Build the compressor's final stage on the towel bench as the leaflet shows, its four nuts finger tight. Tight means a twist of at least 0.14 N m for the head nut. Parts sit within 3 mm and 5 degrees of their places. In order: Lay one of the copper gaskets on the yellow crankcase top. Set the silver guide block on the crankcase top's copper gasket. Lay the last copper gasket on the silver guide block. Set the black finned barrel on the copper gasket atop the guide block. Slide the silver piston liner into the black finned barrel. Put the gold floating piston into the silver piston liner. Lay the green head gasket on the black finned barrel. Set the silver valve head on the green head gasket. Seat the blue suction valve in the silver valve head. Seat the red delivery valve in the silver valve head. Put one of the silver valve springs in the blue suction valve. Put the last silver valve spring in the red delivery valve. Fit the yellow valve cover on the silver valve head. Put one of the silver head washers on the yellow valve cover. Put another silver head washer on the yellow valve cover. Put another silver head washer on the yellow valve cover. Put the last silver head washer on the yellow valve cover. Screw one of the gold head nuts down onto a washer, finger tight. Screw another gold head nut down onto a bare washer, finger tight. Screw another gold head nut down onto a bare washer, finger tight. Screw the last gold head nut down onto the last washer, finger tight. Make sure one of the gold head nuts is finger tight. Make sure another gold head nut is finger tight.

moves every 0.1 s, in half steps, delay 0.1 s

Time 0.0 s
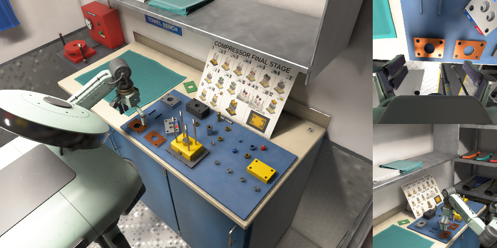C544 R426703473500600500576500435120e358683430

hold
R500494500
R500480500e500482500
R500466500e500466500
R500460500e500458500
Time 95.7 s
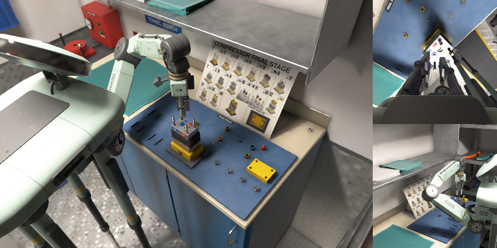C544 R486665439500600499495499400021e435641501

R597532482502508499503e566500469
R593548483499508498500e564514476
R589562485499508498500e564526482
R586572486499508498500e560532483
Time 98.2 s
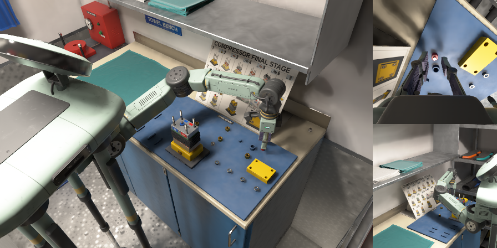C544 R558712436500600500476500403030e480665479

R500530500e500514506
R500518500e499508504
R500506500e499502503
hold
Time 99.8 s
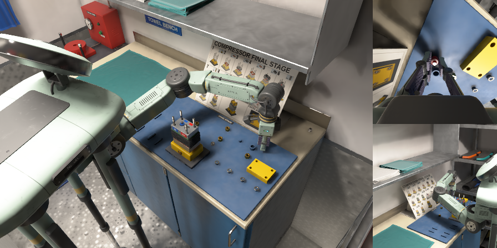C544 R556711435500600500473500404016e478665480

R431442488500530500500e465464528
R421444489501536502500
R419444490499538503500
R422444491499538503500
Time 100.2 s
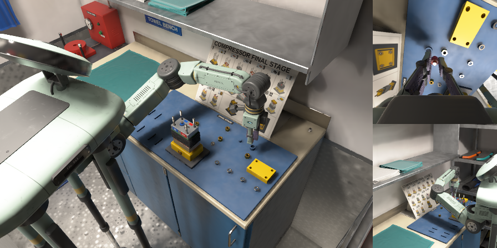C544 R540699433501600500449500414016e470659487

R422440493501538502500
R423438495501538502500e464474520
R426436498499538503500e466474517
R429436501499538503500e471480513
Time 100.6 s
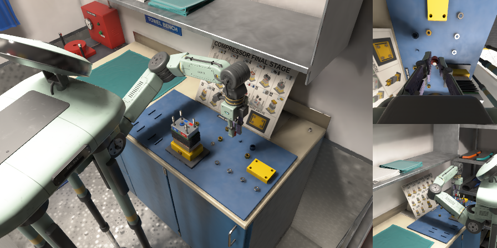C544 R523685431501600500427501432016e462653492

R430434503501538502500e473482513
R432438504501538504500e476484510
R430438505501538502500
R427446506501538502500e471488513
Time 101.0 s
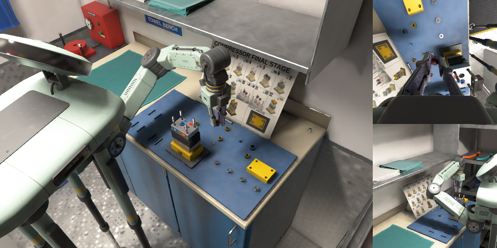C544 R508671432501600500410501456016e456650495

R425456509501538502500e461480514
R424468511501538502500e450480520
R424482513499536503500e448486522
R437496511499530503500e460498521
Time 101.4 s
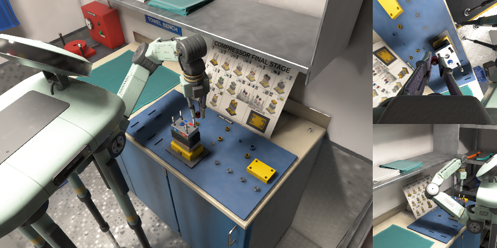C544 R491664434501600500402501482016e445646499

R452506509501522502500e472506519
R475506506501512502500e487506510
hold
R500500500
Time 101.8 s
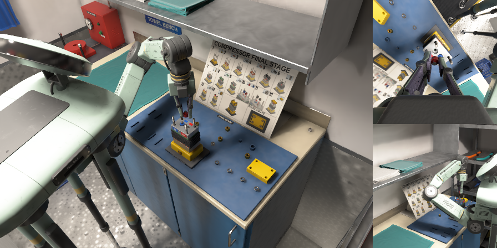C544 R484665436500600500400500493016e441647502

hold
hold
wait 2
R499522498
R497546499
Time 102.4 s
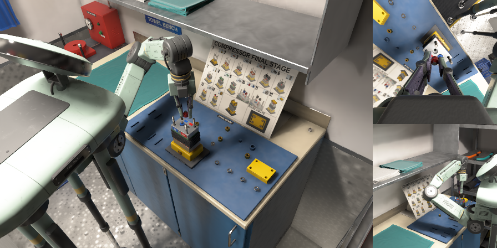C544 R484667435500600500400500493016e441648502

R498556501
R500552500498500501500
R500540500
R500524500e495508506
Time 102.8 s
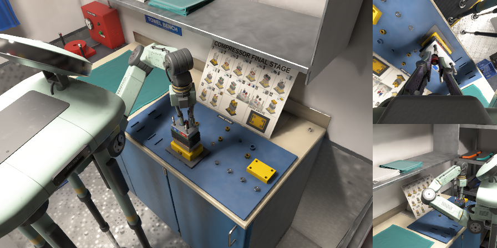C544 R484678435500600500400500493016e442654506

R500514500
R499510498
R500508500
hold
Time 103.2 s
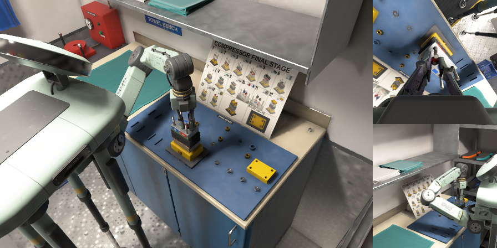C544 R484680435500600500400500493016e441655506

R500500500
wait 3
R500500500500500500514
R500500500500500500505
hold
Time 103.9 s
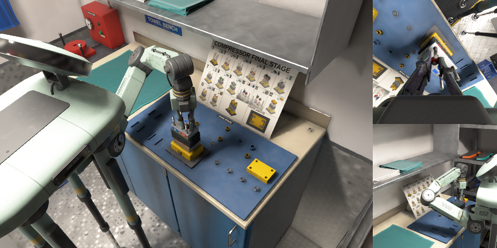C544 R484680435500600500400500493019e441655506

hold
hold
hold
R500472500
R500444500
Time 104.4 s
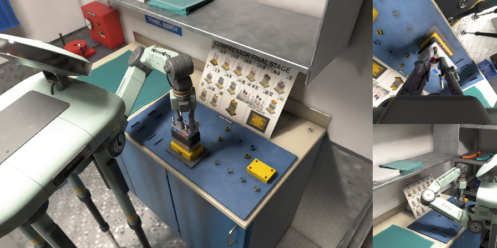C544 R484678436500600500400500492021e441654506

R502438499500502500500
R508444504500504500500e501470483
R522462516500512500500e498478488
R536480527500522500504e498486492
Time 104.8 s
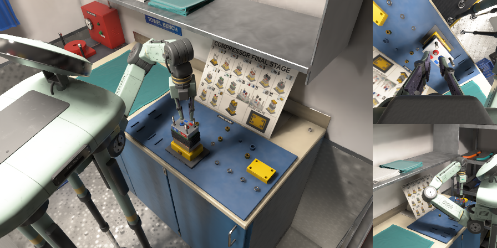C544 R486666437500600500400500497021e442648503

R546498532500530500500e503498497
R550512533502534499500e508506500
R548528527502534499500e518520503
R542542520500534500500e521532508
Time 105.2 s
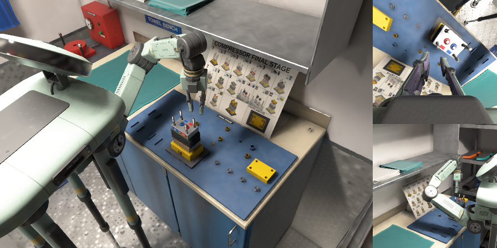C544 R497668444499600500402500521025e444650502

R536560514500534500500e506526513
R530574508499534498504e502528514
R523580501499534498500e498526513
R523586499499534498504e497524511
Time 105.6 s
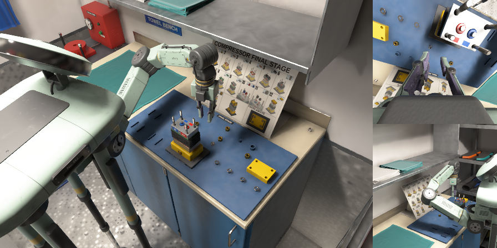C544 R504684445499600500411499547029e445656505

R521588500499534498500e506536513
R516584499499532498500e514548512
R514570498500526500500e512542511
R510548497500518500500e504518505
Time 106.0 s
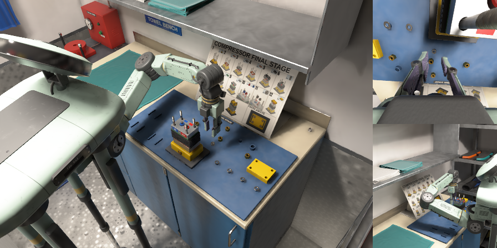C544 R508702445499600500425500566030e447665508

R504524499499510498500e496500501
R500508500
hold
R500500500500500500500
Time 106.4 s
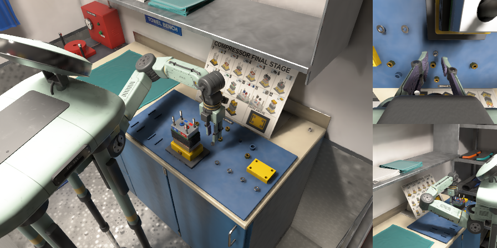C544 R508705445500600500428500570030e447665508

hold
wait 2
R498520501
R498540501
R498544501
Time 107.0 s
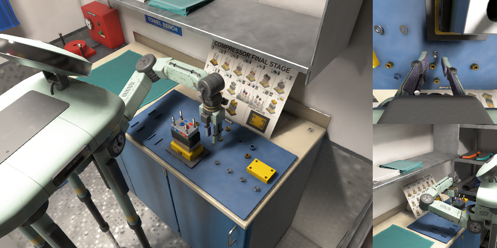C544 R508710445500600500428500570030e447668509

R498540501
R500532500e497510505
R500526500
hold
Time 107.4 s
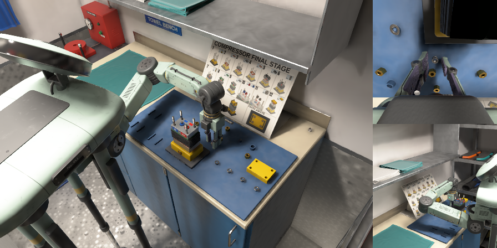C544 R508717445500600500428500570030e447671510

R500504500
hold
R500500500500500500478
hold
hold
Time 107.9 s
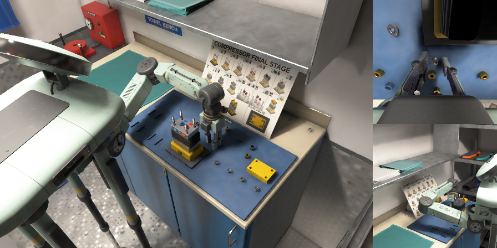C544 R508717445500600500428500570027e447671510

hold
hold
hold
hold
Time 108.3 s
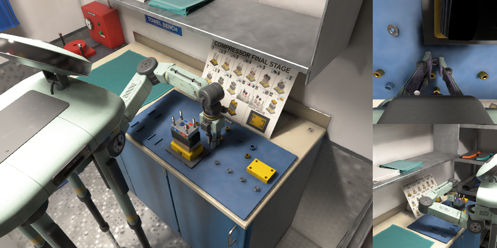C544 R508717445500600500428500570014e447671510

hold
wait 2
R500470500500494500500
R499438503500484500500
R491420505502462499500e486444488
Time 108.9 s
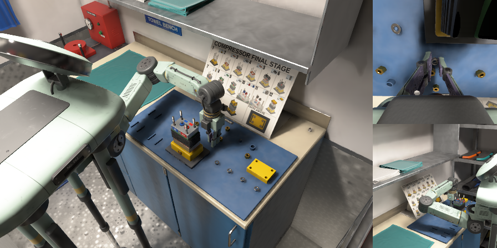C544 R508711446500600500424500565014e446668509

R487418506500442500500e475434487
R485420507500432500500e471434486
R484426509500430500500e468438485
R483430507501430502500e470444484
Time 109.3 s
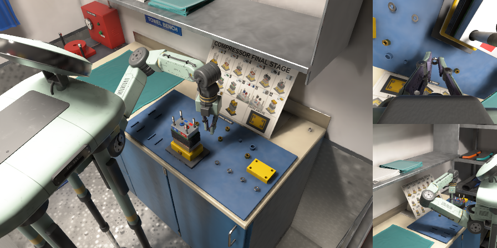C544 R505693447501600500403501522014e440653506

R483432505499432503500e484468490
R483434505500430500500e480468489
R480440504500432500500e480470489
R475442501500432500500e487480492
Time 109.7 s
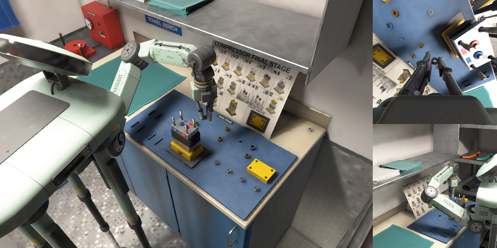C544 R501679448500600500405500470014e435646504

R475448500500430500500e492488496
R472458496501432502500e486482494
R466462492501432502500e483482493
R462470485500432500500e487490498
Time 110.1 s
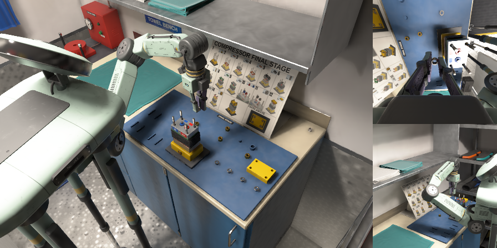C544 R494668447500600500432501426014e432642503

R456480480498430501500e484492501
R453490477499432503500e484496503
R454496474501434502500e486498502
R461500476500446500500e489500504
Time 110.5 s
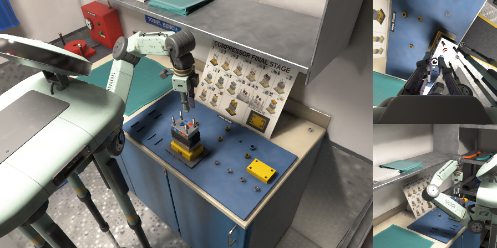C544 R484665442500600501479501402014e428641503

R469502482498462501500e485494500
R482502491499478503500e487494500
hold
hold
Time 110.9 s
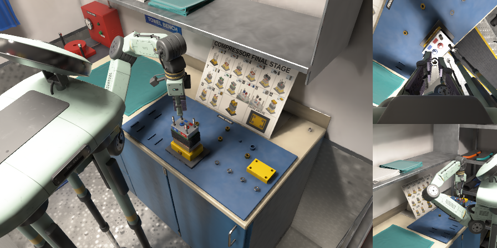C544 R480666440500600500497500400014e426640503

hold
hold
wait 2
R500520500
R500540500
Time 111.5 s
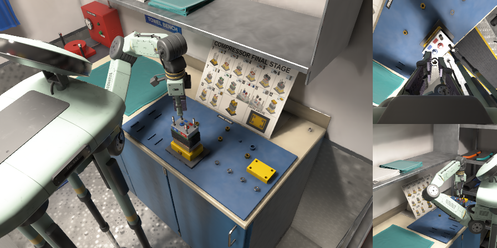C544 R480666440500600500497500400014e426641503

R501546502499500498500
R500540500
R500530500
R500516500
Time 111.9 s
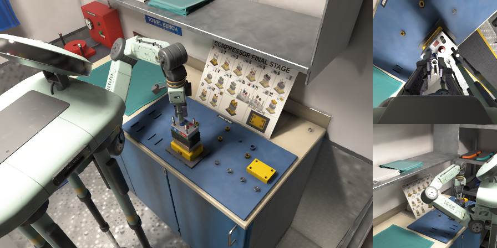C544 R480676440500600500497500400014e426645506

R500512500
R500510500
R500506500
hold
